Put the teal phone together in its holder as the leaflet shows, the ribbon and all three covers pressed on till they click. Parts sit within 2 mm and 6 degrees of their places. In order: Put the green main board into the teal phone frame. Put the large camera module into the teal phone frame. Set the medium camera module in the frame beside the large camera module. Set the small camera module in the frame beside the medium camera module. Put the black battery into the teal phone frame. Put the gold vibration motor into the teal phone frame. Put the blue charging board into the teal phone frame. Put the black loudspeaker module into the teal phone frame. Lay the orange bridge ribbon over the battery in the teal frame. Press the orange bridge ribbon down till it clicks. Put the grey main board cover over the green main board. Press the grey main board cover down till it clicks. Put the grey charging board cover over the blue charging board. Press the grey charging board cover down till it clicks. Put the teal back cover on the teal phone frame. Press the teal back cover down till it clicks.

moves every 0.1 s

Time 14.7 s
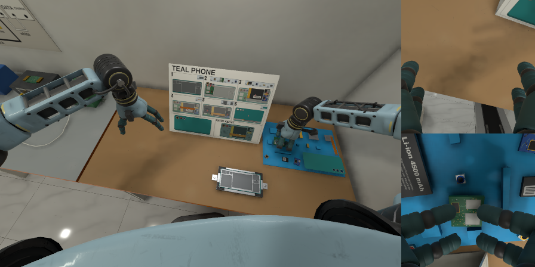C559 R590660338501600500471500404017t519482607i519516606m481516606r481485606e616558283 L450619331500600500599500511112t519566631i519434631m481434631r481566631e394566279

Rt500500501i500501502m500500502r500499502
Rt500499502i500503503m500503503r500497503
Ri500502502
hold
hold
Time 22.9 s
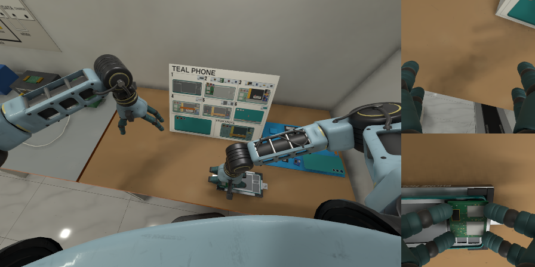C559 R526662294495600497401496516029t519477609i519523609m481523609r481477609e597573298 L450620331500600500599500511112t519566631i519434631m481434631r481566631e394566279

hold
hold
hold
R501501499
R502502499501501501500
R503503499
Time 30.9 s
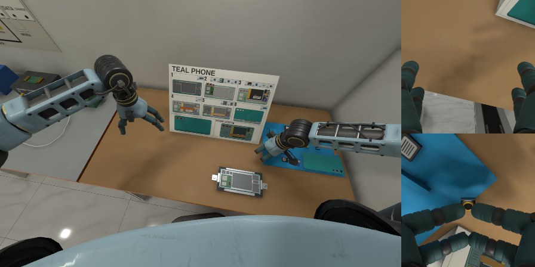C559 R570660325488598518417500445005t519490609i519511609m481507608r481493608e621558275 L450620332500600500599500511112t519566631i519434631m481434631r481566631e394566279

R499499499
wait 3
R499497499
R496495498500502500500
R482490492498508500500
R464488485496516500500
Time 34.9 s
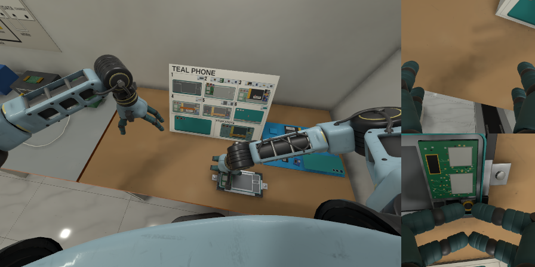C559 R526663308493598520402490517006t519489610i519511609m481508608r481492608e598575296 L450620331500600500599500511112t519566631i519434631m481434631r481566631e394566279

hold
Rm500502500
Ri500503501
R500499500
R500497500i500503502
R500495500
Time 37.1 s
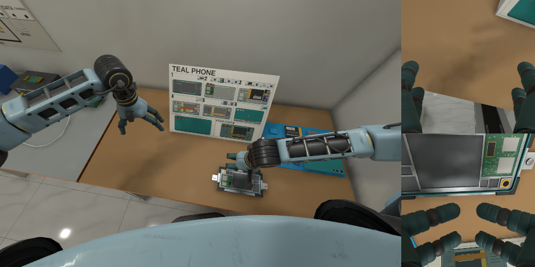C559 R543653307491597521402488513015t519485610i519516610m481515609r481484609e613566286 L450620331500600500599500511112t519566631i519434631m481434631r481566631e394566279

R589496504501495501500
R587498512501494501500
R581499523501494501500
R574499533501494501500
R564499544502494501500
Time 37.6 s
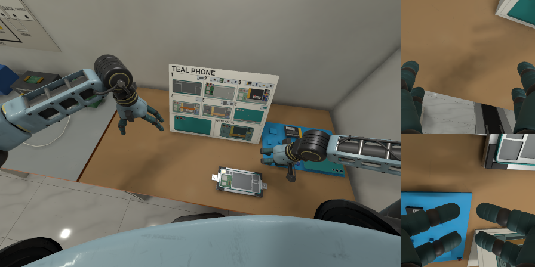C559 R574653314487597520401486505015t519485610i519516610m481515609r481484609e626555261 L450620332500600500599500511112t519566631i519434631m481434631r481566631e394566279

R556499553502494501500
R546498564502494501500
R537498573502494501500
R526498582502494501500e481508554
R517500588501494501500
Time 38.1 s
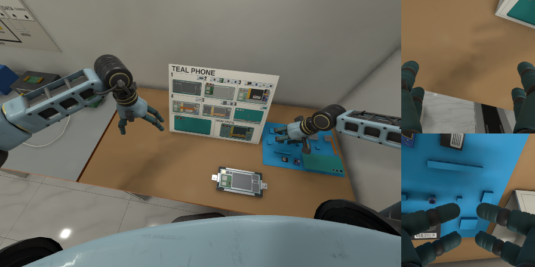C559 R591653340483596521401484497015t519485610i519516610m481515609r481484609e624556268 L450620332500600500599500511112t519566631i519434631m481434631r481566631e394566279

R509504588501494501500
R502508582501495500500
R494512564502496500500
R487516545
R476517528
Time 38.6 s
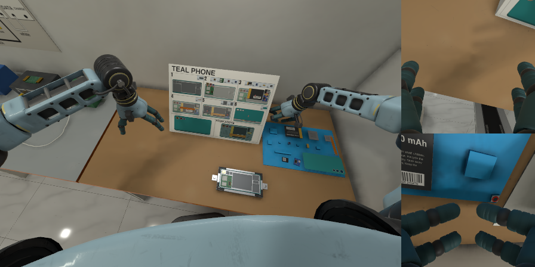C559 R591657367481596520402483492015t519485610i519516610m481515609r481484609e610563289 L450620331500600500599500511112t519566631i519434631m481434631r481566631e394566278

R467516516
R463512509
R467509505
R477505502
hold
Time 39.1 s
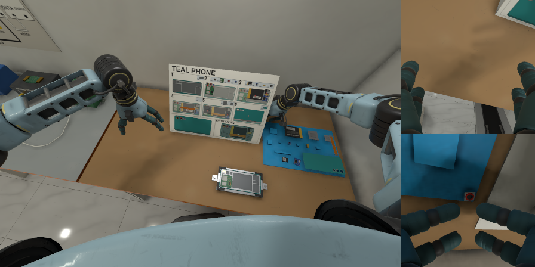C559 R580661371482596521402483491015t519485610i519516610m481515609r481484609e603567296 L450620331500600500599500511112t519566631i519434631m481434631r481566631e394566278

hold
R498499499
hold
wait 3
R499498498
hold
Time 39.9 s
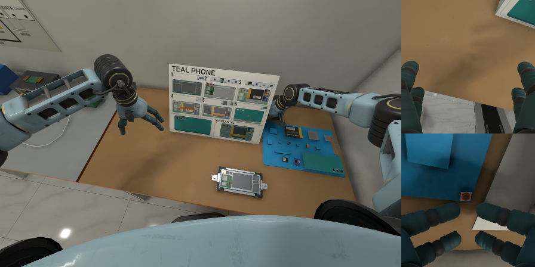C559 R579661371482596521402483491015t519485610i519516610m481515609r481484609e602567296 L450620331500600500599500511112t519566631i519434631m481434631r481566631e394566279

hold
hold
R500501499500504501500e497499503
R501504499500508501500
R501508499500511501500
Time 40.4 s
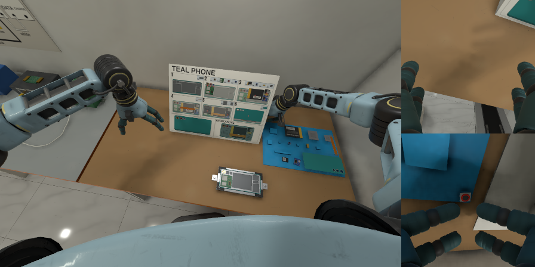C559 R579662371482596522402482496015t519485610i519516610m481515609r481484609e602566296 L450619331500600500599500511112t519566631i519434631m481434631r481566631e394566279

R501510499500510501500
R501511499500507500500
R501509498
hold
R500502499
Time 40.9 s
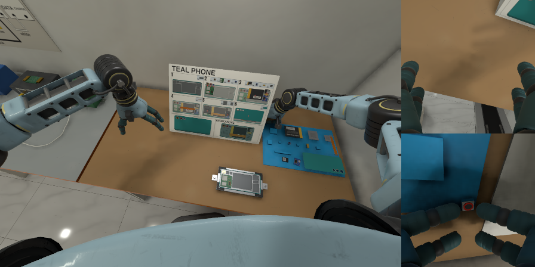C559 R580666371483596523402482503014t519485609i519516610m481515609r481484609e601568297 L450619331500600500599500511112t519566631i519434631m481434631r481566631e394566279

hold
R499500499t500505500i500495500m500495500r500505500
hold
Rt500505500i500495500m500495500r500505500
Rt500505500i500495500m500495500r500505500
Rt500505500i500495500m500495500r500505500
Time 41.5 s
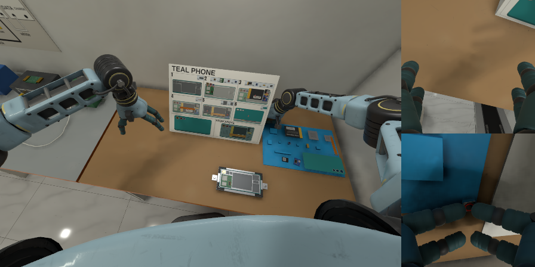C559 R580666371483596523402482503003t519491609i519511610m481510609r481490609e601568297 L450619331500600500599500511112t519566631i519434631m481434631r481566631e394566279

Rt500499500i500500499m500495500r500505500
Rt500500499i500499499m500497500r500503500
Rt500502498i500496496m500498498r500501498
Ri500495497m500497497r500502497
R500497499t500503499
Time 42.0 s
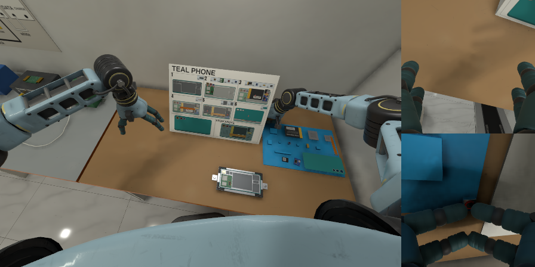C559 R580666371483596523402482503003t519492608i519511609m481506608r481493608e601568297 L450620331500600500599500511112t519566631i519434631m481434631r481566631e394566279

R500494499i500494497r500503498
R500489499i500494496m500497497r500503498
R500485499t500503498
R500483498
R499484498
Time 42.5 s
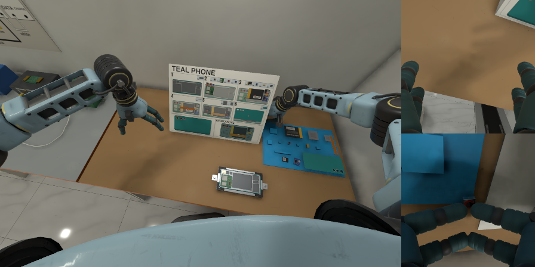C559 R580662371483596523402482503002t519492609i519510610m481506608r481493608e603566296 L450619331500600500599500511112t519566631i519434631m481434631r481566631e394566278

hold
hold
R499497499
hold
hold
R504498497
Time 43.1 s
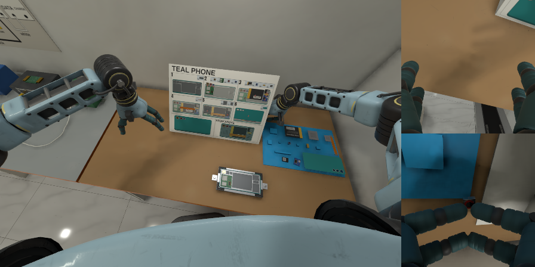C559 R580659371483596523402482503002t519492609i519510610m481506608r481493608e604564296 L450619331500600500599500511112t519566631i519434631m481434631r481566631e394566279

R508497494
R516495490
R523493485
R526489480
R525486473500501500500
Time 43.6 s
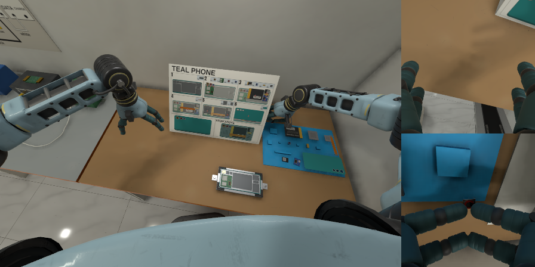C559 R586658367483596523402482503002t519492609i519510610m481506608r481493608e608563292 L450619331500600500599500511112t519566631i519434631m481434631r481566631e394566278

R519485460499501499500e528481470
R512486444497502498500
R502489427496502496500
R494492414495503495500
R484495410494503495500
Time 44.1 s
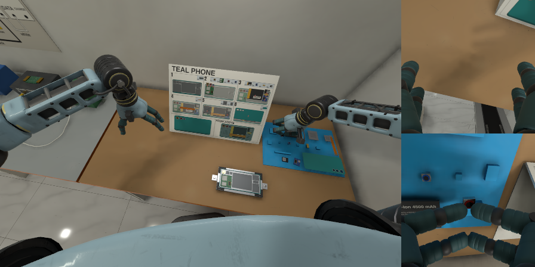C559 R590653343488597520401487507002t519492609i519510610m481506608r481493608e620556276 L450620331500600500599500511112t519566631i519434631m481434631r481566631e394566279

R474497412494503495500
R463498420493503495500
R453499430493503494500
R442499441493503494500
R432499451493503494500e487508534
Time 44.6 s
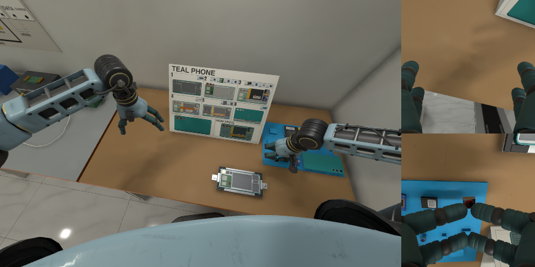C559 R575653315496599512401495512002t519492609i519510610m481506608r481493608e625555266 L450620332500600500599500511112t519566631i519434631m481434631r481566631e394566279

R421500462493503495500e473514557
R413501472494503495500e458519573
R410505483494502495500e442522581
R411510491495502495500
R425515496496502497500
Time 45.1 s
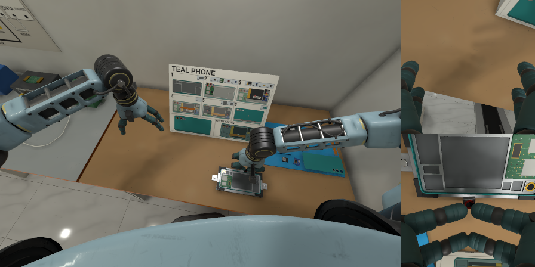C559 R543655307504600504401504515002t519492609i519510610m481506608r481493608e609562291 L450620332500600500599500511112t519566631i519434631m481434631r481566631e394566279

R443518498497501498500
R464518500
R481517501
R491513502
hold
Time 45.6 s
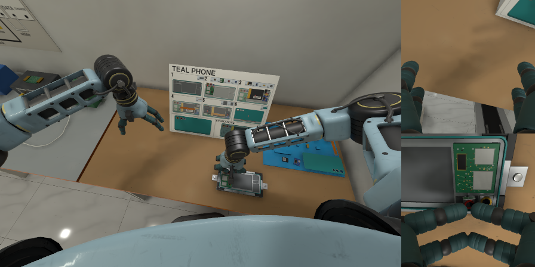C559 R531661307506600502401505516002t519492609i519510610m481506608r481493608e595569301 L450620331500600500599500511112t519566631i519434631m481434631r481566631e394566279

R499504501
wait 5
R501500499
hold
hold
R501501499501501500500
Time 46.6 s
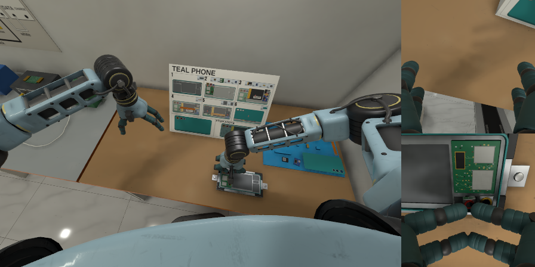C559 R531662308505600502401505516002t519492609i519510610m481506608r481493608e594570301 L450620331500600500599500511112t519566631i519434631m481434631r481566631e394566279

R501502500
R500503501
R499503501
R498502501
R498502501502500501500
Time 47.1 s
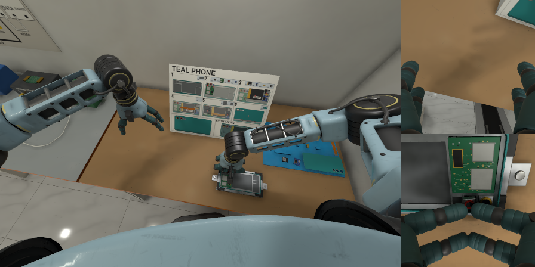C559 R531663308505600503401505516002t519492609i519510610m481506608r481493608e594570301 L450620331500600500599500511112t519566631i519434631m481434631r481566631e394566279

R500501500508500505500
R501500499514501509500
R501500498516500511500
R501500498514500510500t500504497i500495498m500498498
R501500498510500507500
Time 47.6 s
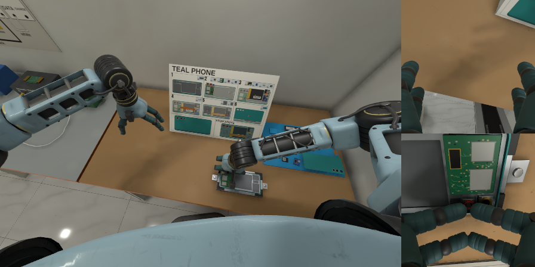C559 R530663309495598519402492516002t519491609i519510609m481506608r481493608e599571298 L450620332500600500599500511112t519566631i519434631m481434631r481566631e394566279

Rt500503498i500496499m500498499r500502499
Rt500501499i500499499m500499499r500501499
Rt500499500i500501500m500501500r500499500
Rt500496500i500503500m500503500r500496500
Ri500504500m500503500
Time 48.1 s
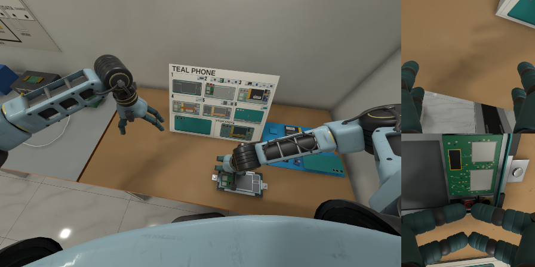C559 R531663309493597522402489516005t519490608i519511608m481508608r481492608e601572296 L450620332500600500599500511112t519566631i519434631m481434631r481566631e394566279

R500500499
hold
Ri500503501
hold
R500497499i500503502
R500495499
R500491499i500503502
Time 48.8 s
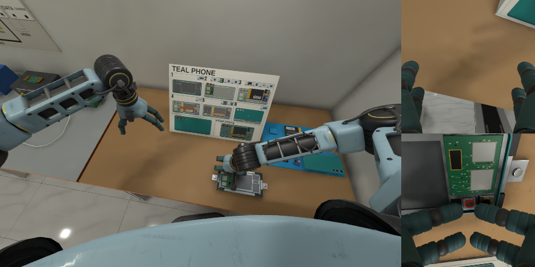C559 R530663308493597522402489516010t519488609i519514609m481509608r481490608e601572296 L450620332500600500599500511112t519566631i519434631m481434631r481566631e394566279

R500488499i500501501m500502500r500499500
Ri500498500r500499501
Rm500503501r500498501
R500497499
hold
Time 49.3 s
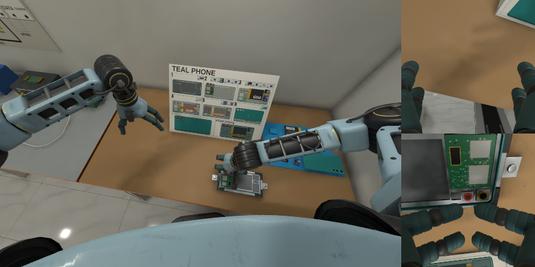C559 R530660308493597522402489516010t519488609i519514609m481512608r481488609e602570295 L450620331500600500599500511112t519566631i519434631m481434631r481566631e394566279

Ri500499500
hold
Rt500498500i500501499m500502500r500498500
R501498499i500502500
R502495500500501500500
R509490502500505500500e506491498
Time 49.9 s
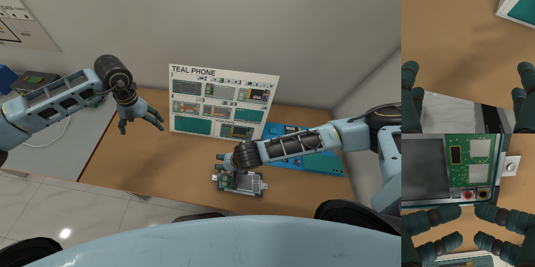C559 R531659309493597522402489517012t519486609i519514609m481514609r481486609e602570295 L450620331500600500599500511112t519566631i519434631m481434631r481566631e394566279

R520486506500512499500
R539484513500524498500
R557484520500535497500
R573488526499544497500
R582492529499550497500
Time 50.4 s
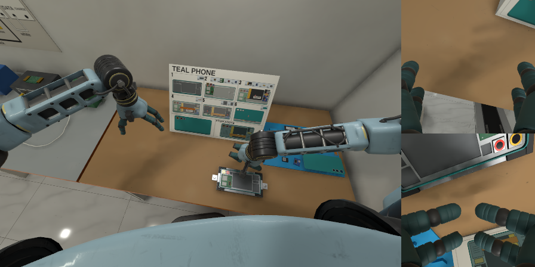C559 R549654315504598522415492552013t519486609i519515609m481514609r481486609e611565289 L450620331500600500599500511112t519566631i519434631m481434631r481566631e394566279

R587496530498553496500
R589498531498555496500
R589499532497555496500e514488481
R589500532497555497500e510490486
R587502531497553498500e504493495
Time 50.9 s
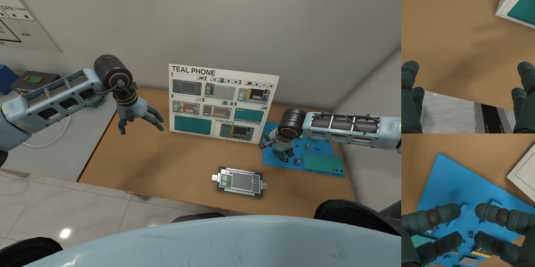C559 R583653327519598509470497596013t519486609i519515609m481514609r481486609e619559278 L450620332500600500599500511112t519566631i519434631m481434631r481566631e394566279

R582505529497550498500
R569509524498542498500
R552511518499532499500
R532511511500520499500
R516511505
